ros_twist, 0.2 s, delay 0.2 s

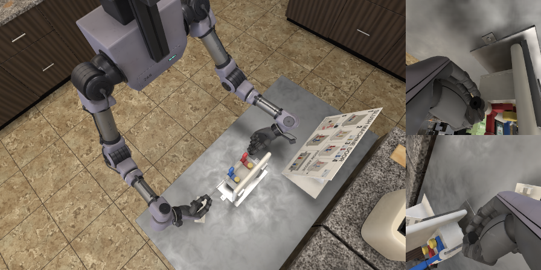R 482 -199 961, 0 100 0, 56 0 -83, 18, tips 15 29 124, 22 61 126, 5 63 125, -11 40 65, -27 38 58. L 484 110 964, -4 -100 -1, 50 -3 86, 16, tips 15 -29 124, 22 -61 125, 5 -59 125, -12 -43 56, -28 -40 50. Base. Camera 640 -277 2010, -34 25 -91, 71 70 -7

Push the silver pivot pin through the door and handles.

right_twist: {linear: {x: -0.001, y: 0.008, z: 0.004}, angular: {x: 0.02, y: -1.80, z: 0.00}}
right_gripper: {position: 0.003}
right_thumb: {thumb_x: 0.000, thumb_y: 0.000, thumb_z: 0.000}
right_index: {index_x: 0.000, index_y: 0.000, index_z: 0.000}
right_middle: {middle_x: 0.000, middle_y: -0.006, middle_z: 0.001}
right_ring: {ring_x: 0.000, ring_y: 0.000, ring_z: -0.005}
right_little: {little_x: 0.000, little_y: 0.000, little_z: -0.008}
left_twist: {linear: {x: 0.000, y: 0.000, z: 0.000}, angular: {x: 0.00, y: 0.00, z: 0.00}}
left_gripper: {position: 0.002}
left_thumb: {thumb_x: 0.000, thumb_y: 0.000, thumb_z: 0.000}
left_index: {index_x: 0.000, index_y: 0.000, index_z: 0.000}
left_middle: {middle_x: 0.000, middle_y: 0.000, middle_z: 0.000}
left_ring: {ring_x: 0.000, ring_y: 0.000, ring_z: 0.000}
left_little: {little_x: 0.000, little_y: 0.000, little_z: 0.000}
cmd_vel: {linear: {x: 0.000, y: 0.000}, angular: {z: 0.00}}
